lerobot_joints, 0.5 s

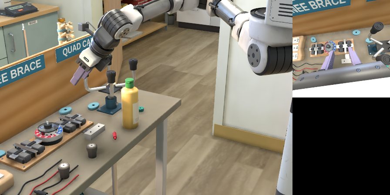R joints 39 106 -91 120 67 -71 -103, 762 178 197, 59 11 -80, 20 -98 1, 44. Torso joints 620. Base. Camera -46 991 641, 52 -75 -41, -82 -57 -1
{"j1.pos": 39.3, "j2.pos": 106.0, "j3.pos": -90.5, "j4.pos": 119.8, "j5.pos": 67.1, "j6.pos": -70.6, "j7.pos": -102.8, "grip.pos": 40, "t1.pos": 620.1, "forward.pos": 0.0, "left.pos": 0.0, "turn_left.pos": 0.0}

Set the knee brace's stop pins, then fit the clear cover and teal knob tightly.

{"j1.pos": 61.5, "j2.pos": 107.6, "j3.pos": -81.6, "j4.pos": 131.0, "j5.pos": 74.5, "j6.pos": -66.9, "j7.pos": -113.2, "grip.pos": 40, "t1.pos": 619.7, "forward.pos": 0.0, "left.pos": 0.0, "turn_left.pos": 0.0}
